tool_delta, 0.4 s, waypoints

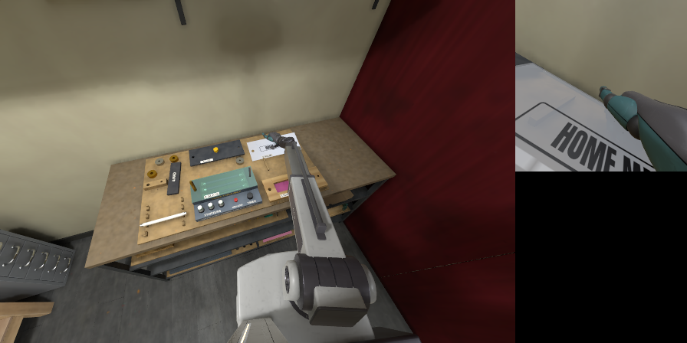R 74 834 878, -34 89 30, -28 -40 87, 0, tips 54 100 78, 21 36 71, 5 32 68, -11 31 67, -27 37 69. Base. Camera 1658, 0 80 60, 100 0 0

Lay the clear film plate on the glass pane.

R500504505490501497500t500500500i500499491m500500490r499499492l500499496 B500500500
